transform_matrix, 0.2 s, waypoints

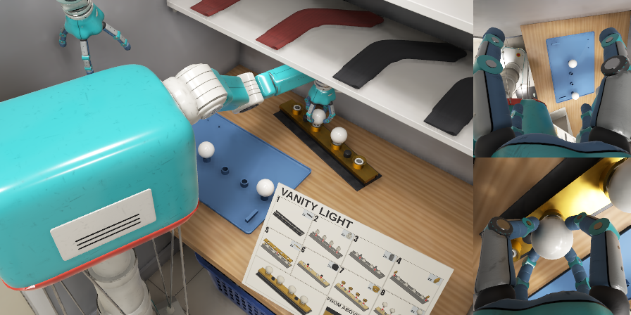R 169 -774 90, 0 0 -100, -22 97 0, 45, tips 0 -29 122, 29 0 123, 0 29 123, -29 0 123. L 272 -141 510, 32 -19 -93, 78 -50 37, 126, tips 0 73 123, 73 0 123, 0 -73 123, -73 0 123. Base. Camera -698 70 1157, 58 -36 -73, -51 -86 2
right matrix: -0.975 -0.224 -0.003 0.169 -0.224 0.975 -0.003 -0.774 0.004 -0.002 -1.000 0.090; gripper: 0.045; thumb: 0.000 -0.029 0.122; index: 0.029 0.000 0.123; middle: 0.000 0.029 0.123; ring: -0.029 0.000 0.123
left matrix: 0.536 0.781 0.321 0.272 0.844 -0.503 -0.186 -0.141 0.016 0.370 -0.929 0.510; gripper: 0.126; thumb: 0.000 0.073 0.123; index: 0.073 0.000 0.123; middle: 0.000 -0.073 0.123; ring: -0.073 0.000 0.123
base: 0.000 0.000 0.000

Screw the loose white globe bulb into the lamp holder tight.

right matrix: -0.969 -0.245 -0.003 0.169 -0.245 0.969 -0.003 -0.774 0.004 -0.002 -1.000 0.091; gripper: 0.030; thumb: 0.000 -0.027 0.122; index: 0.025 0.000 0.122; middle: 0.000 0.025 0.122; ring: -0.025 0.000 0.122
left matrix: 0.536 0.781 0.319 0.272 0.844 -0.503 -0.187 -0.140 0.015 0.370 -0.929 0.510
